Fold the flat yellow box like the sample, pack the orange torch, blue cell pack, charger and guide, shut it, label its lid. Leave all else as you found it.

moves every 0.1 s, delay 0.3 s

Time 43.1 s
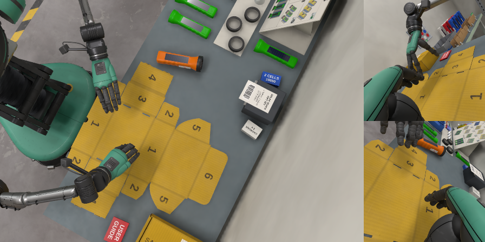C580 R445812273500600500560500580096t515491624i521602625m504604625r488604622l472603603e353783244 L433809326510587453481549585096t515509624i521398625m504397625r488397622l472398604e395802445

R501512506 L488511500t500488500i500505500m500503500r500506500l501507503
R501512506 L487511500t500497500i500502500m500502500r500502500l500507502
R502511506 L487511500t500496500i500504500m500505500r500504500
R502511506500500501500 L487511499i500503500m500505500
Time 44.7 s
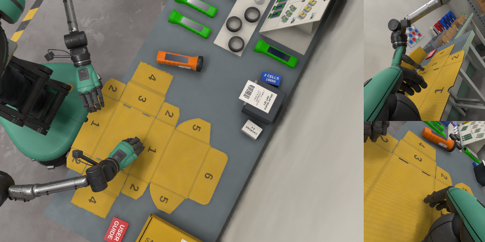C580 R448828280499600501560500580094t515493624i521601626m504601625r488602622l472601604e354789248 L417824325511587452481549585062t515492624i521415625m504415625r488414622l472412609e384806449

R501521500 L503526498501504501500
R500517500 L508521497
L512509495
Rm499502501 L511501495
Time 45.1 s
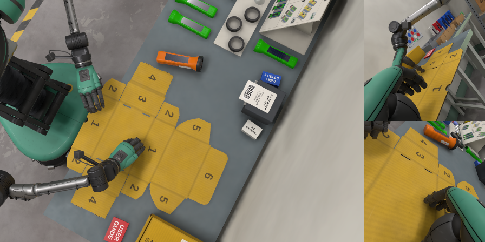C580 R448832280501600502560498580094t515491624i521601626m505600624r488602622l472601604e354791249 L418830325509588453484548586062t515492624i521415625m504415625r488414622l472412609e385806448

Rt501502500 L507498497
Rt501503500m499503502 L505490498
Ri500500499m499504502 L506481497t499499500
Rt501505501 L510473495
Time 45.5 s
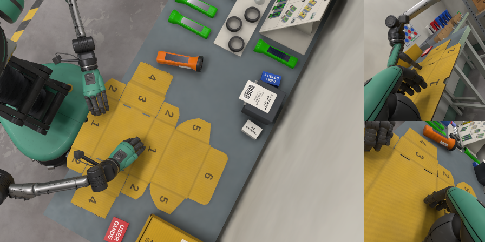C580 R448832281501600501560498580095t515490624i521601626m505599624r488602622l472601604e354792249 L421830324509588453484548586063t516493624i521415625m504415625r488414622l472412609e387806447

L514470494t497497500
Rm499504502 L521467491501500500500t496495500
Rt501506502m499504502 L528468488502498500500t495493500
Ri500500501 L535474484502494500500t494492500
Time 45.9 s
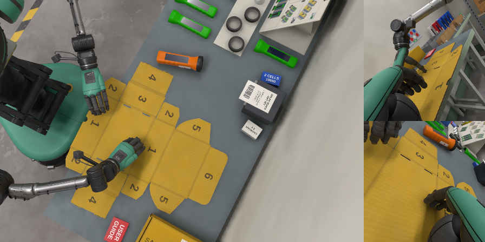C580 R448832280502600502560498580095t515490623i521601625m504600625r488602622l472601604e354792249 L424820322509588453483548586067t518496624i521415625m504415625r488414622l472412609e390806445

Rt501506502m499505502 L540483483502490501500t494492500
L543494482502488501500t494493500
Rt501506502i500499500 L543502483503487501500t495493500
L539511484503488501500
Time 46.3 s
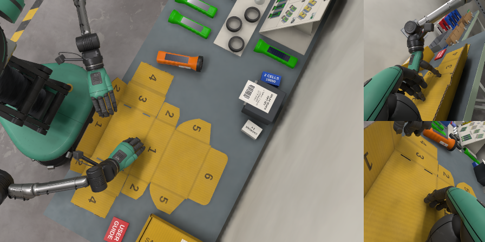C580 R448832280502600502560497580095t515491624i521602626m504600625r488602622l472601604e353792249 L436811317512589457475545586063t516493624i521415625m504415625r488414622l472412609e399808435

L534517486502489500500
L527519489501492500500
Rm498505501 L520518492
L513513495t497496500
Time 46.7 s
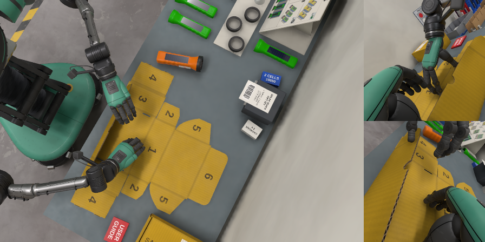C580 R448832280502600502560497580093t515492624i521601625m504600626r488602622l472601604e353792249 L450815311518591462461542582061t514491625i521415625m504415625r488414622l472412609e403811423

Rt502505501m499505500 L506509498500501499500
L490497505499505499500
Rm500505500 L473485512497510499500
L456484519496515498500t496496499
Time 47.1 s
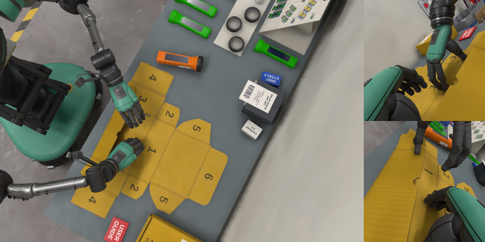C580 R448832280502600502560497580093t514493624i521601625m503601626r488602622l472601604e353792249 L453816310519591463459541581063t516493624i521415625m504415625r488414622l472412609e404812420

R499516500 L450493523495518498500t498499499e481487544
Rm498506501 L465505527493519499500e479482547
L488510530490518500500t501503500e481478544
L504513533488516500500t503504501e482481535
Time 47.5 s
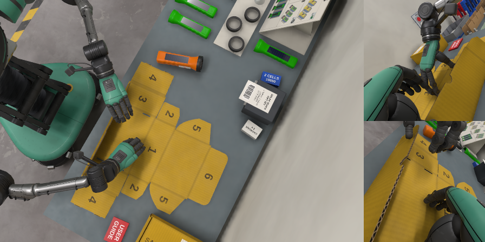C580 R448832280502600501560498580094t515492624i521601625m504601625r488602622l472601604e354792249 L438812317514589457474545585057t512487624i521415625m504415625r488414622l472412609e400808432

L508513533488515500500e478494522
L508513532488515499500
L507511530488514499500t501501500
Rm499506501 L505508520491509500500
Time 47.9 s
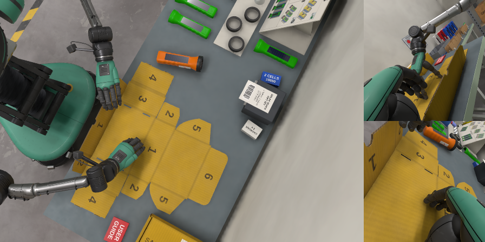C580 R448832280502600501560498580094t515492624i521601625m504601625r488602622l472601604e353792249 L435816329504582443493557582061t514491625i521415625m504415625r488414622l472412609e392802446

hold
L501501500
Rt502506502 L501501499501501500500
hold
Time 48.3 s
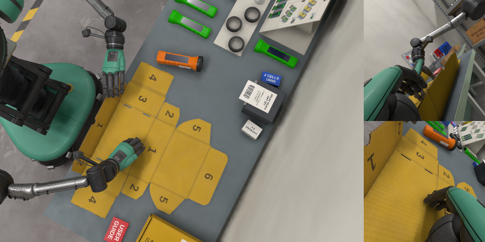C580 R448832280502600501560498580094t515492624i521601625m504601625r488602622l472601604e353791249 L437818336497574433504567574062t515492625i521415625m504415625r488414622l472412609e385808446

hold
Rm498507501 L516497496500506501500
L528493492501511501500
L533489484501514500500
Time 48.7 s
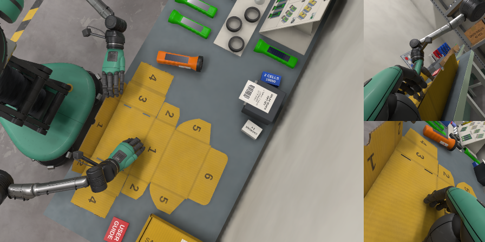C580 R448832280502600502560498580093t515493625i521601625m504601625r488602622l472601604e353791249 L436818336496575434505566575062t515492625i521415625m504415625r488414622l472412609e386807446

Rt502505501 L527489477502514500500
R500516500499500503500 L518490469502513500500
L510491465502512500500
L498494465501509499500t499497500
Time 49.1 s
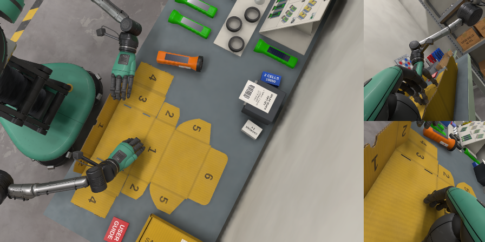C580 R448832280502600502560498580093t515493625i521601625m504601625r488602622l472601604e353791249 L446814331485576436517565574064t516494625i521415625m504415625r488414622l472412609e400808433

L488496467501506499500t499496500
L478501471
L473505476t499496500e495507499
Rt501505501 L470511484t499496500e489508507
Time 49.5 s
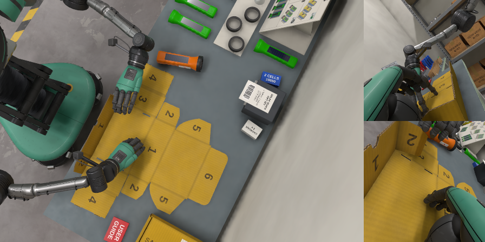C580 R448832280502600502560498580093t515493624i521601625m504601625r488602622l472601604e353791249 L444811317477577441528563572064t515494624i521415625m504415625r488414622l472412609e408808419

L472514492t500497500e487508510
L481511497499500501500e489506508
L496506500t502498500
L522495506t502499500
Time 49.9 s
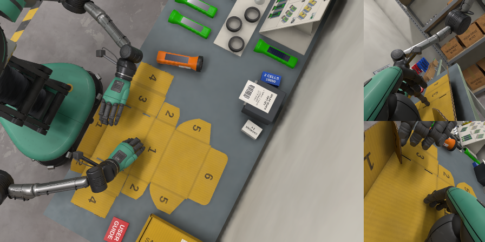C580 R448832280502600502560498580093t515493624i521601625m504601625r488602622l472601604e353791249 L433814312478577441528563572061t513491624i521415625m504415625r488414622l472412609e405810420

L544487514t502500500
L548490530500497500500
Rm498507500 L541500539500493500500t500502500
L540510528502490500500t500502500
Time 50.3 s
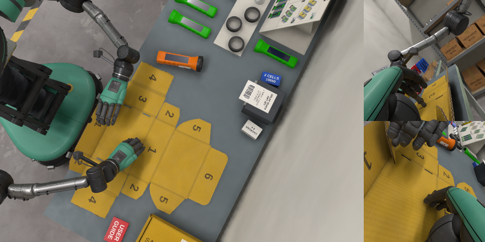C580 R448832280502600502560498580093t515493624i521601625m504601626r488602622l472601604e353791249 L438812314477577440528564572060t515489624i521415625m504415625r488414622l472412609e407809420

L546514508505489500500
L551516493507488500500
L553517491507487500500
L552517491507487499500e517488479
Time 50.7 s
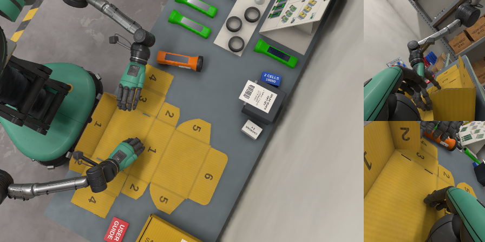C580 R448832280502600501560498580093t515493624i521601625m504601625r488602622l472601604e353791249 L455814324484578440520562576061t515491624i521415625m504415625r488414622l472412609e408807422

Rm499504501 L552516492507487499500e518487478
L552516492507487499500e517485475
Rm499502501 L548516492506488499500
Rm500501501 L532511494504492499500
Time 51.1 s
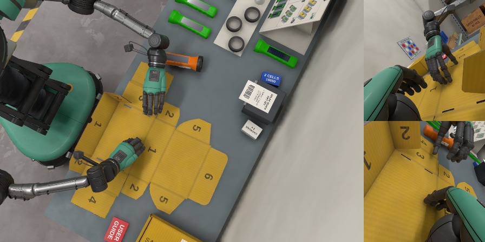C580 R448832280501600501560498580096t515492624i521601625m503604625r488602622l472601604e354791249 L478821321496584446504554584061t515491624i521415625m504415625r488414622l472412609e415802413

Rt500506502 L515506497
Rm500500501 L504502498501499499500
hold
Rm500499501
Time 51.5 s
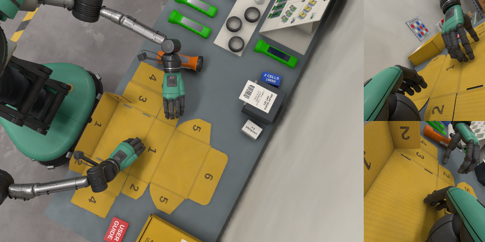C580 R448832280501600501560498580095t515492624i521601625m504604625r488602622l472601604e354791249 L489824320501586450497550586061t515491624i521415625m504415625r488414622l472412609e419798405

R499517500t500504501m500500501 L502505499
R499518500t500506502i500497501m500498501 L502510498500499500500
R499519500t500510502i500495501m500496501 L500512493
R499519499t500511502i500495501 L496508486
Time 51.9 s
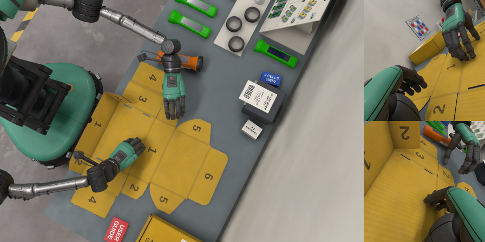C580 R448832280502600501560498580095t515492624i521601625m504604625r488602622l472601604e354791249 L489824319502587450497550587061t515491624i521415625m504415625r488414622l472412609e419798405

L495501484501500500500
Rt500509503i500498501 L496496488
Rt500507502i500499500 L498488490t505495501
Rt500506502m501498501 L498479489t507492501
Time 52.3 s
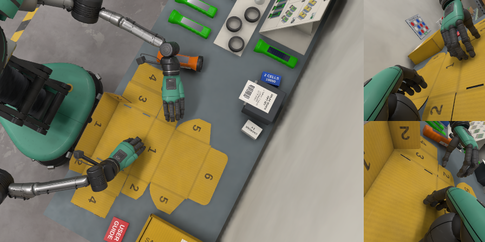C580 R449832281502600502560497580094t515492623i521598626m503602624r488602622l472601604e354792249 L487825316503587451497549587068t510498624i521415625m504415625r488414622l472412609e418799404

L495473484t508489501
Ri500500501 L492472479t509486501
Rt500505502 L495478486498500501500t510484501
Ri500501500 L504488504496500501500t511483501
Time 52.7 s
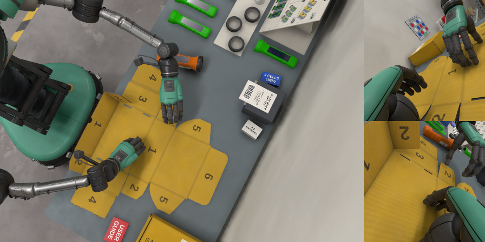C580 R449832281502600502560497580094t515491623i521599626m504602624r488602622l472601604e354792249 L487818314503587452497548587071t509501624i521415625m504415625r488414622l472412609e419797404

L511505520492500501500t510485500
Rt500507502i500499500 L513520524489500500500t504495500
L511531521488500500500t497505500
Rt500506502i500499500 L511535518487500500500t495508500
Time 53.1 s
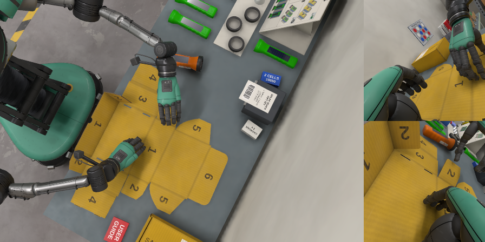C580 R449832281501600501561498580096t515490624i521599626m504603624r488602622l472601604e354791249 L487812315503585448497552585055t519485624i521415625m504415625r488414622l472412609e420797405

Rt500505501i499500500m500498502 L507528509490500500500
L499517494495500500500e496507496
Rt500504501 L494505482e498504498
L493500480500500500500
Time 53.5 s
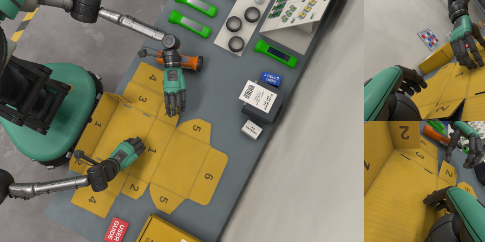C580 R449832281502600501561498580095t515491624i521599626m504603624r488602622l472601604e354792249 L490823321503575434498566575061t516491624i521415625m504415625r488414622l472412609e416803404

Rt500504502 L495491479504500500500
Rt500505502 L498479475510500501500
L497472469512500501500
L490477463
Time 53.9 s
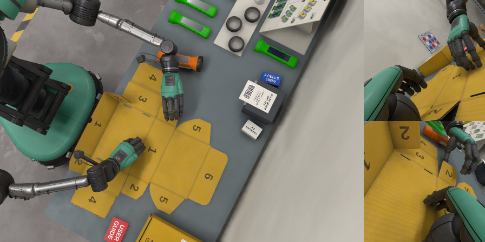C580 R449832281502600502560498580096t515490624i520599626m504603624r488602622l472601604e354792249 L487823315503576435498566575062t515492624i521415625m504415625r488414622l472412609e415804403

L484491459
L483505458t500498500
Rt500506501 L485517462
L489527469t500497500
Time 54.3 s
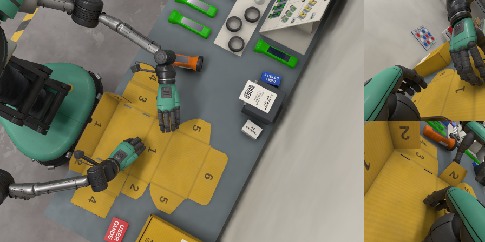C580 R449832281502600502560498580095t515491624i520599626m503603624r488602622l472601604e354792249 L483814302503582443497557582064t515494624i521415625m504415625r488414622l472412609e419799399

L494527480
Rt500505502 L498519491t501497501
L504499504e502497506
L510480517
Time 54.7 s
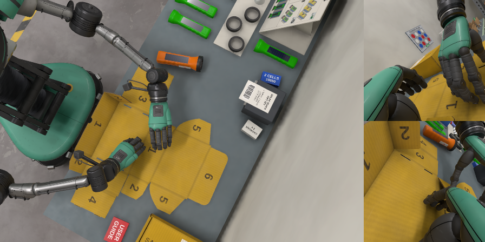C580 R449832281502600502560497580094t515492623i520599626m504603624r488602622l472601604e354792249 L477823289503582443497557582061t514491624i521415625m504415625r488414622l472412609e416802392

Rt500506501i500499500 L518472531t501501500
L523479543t500502500
Rt500509502i500498500m500497501 L518493551
Rt500508502i500499500 L505502552
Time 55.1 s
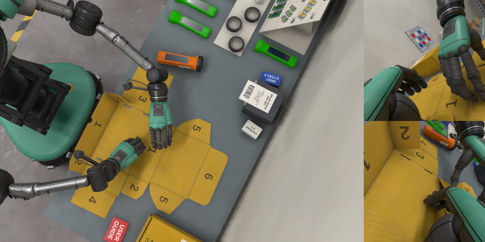C580 R449832281502600501560498580096t515490624i520599626m504603624r488602622l472601604e354791249 L480816296503582443497557582060t515490625i521415625m504415625r488414622l472412609e418800396

Rt500507502 L492508552
Rt500506501i500501500 L487510551501500501500e484507548
Rt500505501 L487510551503500501500t500501499
Rm501498501 L488511550504500501500
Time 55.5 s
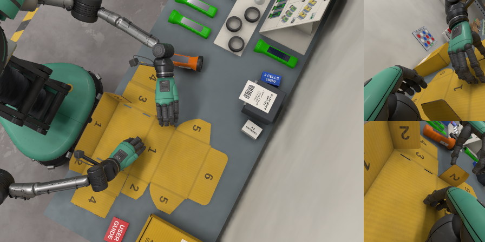C580 R449832281501600501560498580096t515490624i521599626m504603624r488602622l472601604e354791249 L482815316503582443497557582061t515491625i521415625m504415625r488414622l472412609e416802410

L488511550504500501500
Rt500505502 L487514549505501501500
L487515549504501501500
Rt500504501i500501500m500498502 L488517549504500501500
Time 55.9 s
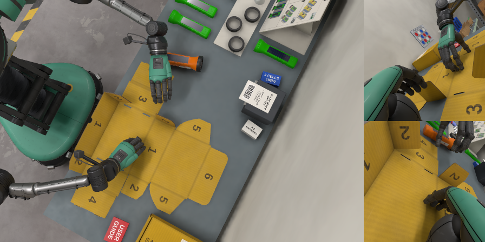C580 R449832281501600501560498580096t515490623i521599626m504603624r488602622l472601604e354792249 L476819339504585447497553584062t515492624i521415625m504415625r488414622l472412609e409802428

L491515539
L496509520
hold
hold
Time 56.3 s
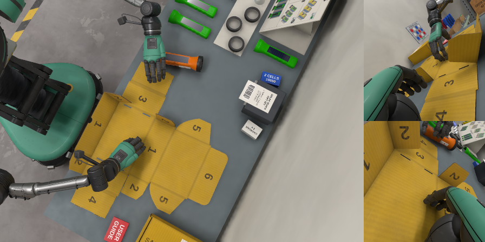C580 R449832281501600501560498580096t515490623i521600626m504603624r488602622l472601604e354792249 L471823356504587450497550587062t515492624i521415625m504415625r488414622l472412609e401800442

hold
hold
hold
L503502499
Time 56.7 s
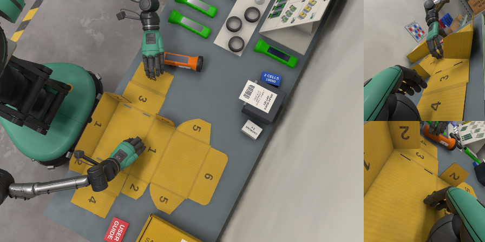C580 R449832281502600501560498580096t515490623i521600626m504602624r488602622l472601604e354792249 L471824357503587450497550587062t515492624i521415625m504415625r488414622l472412609e400800442

L504503498
hold
L503503498
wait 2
L502502499
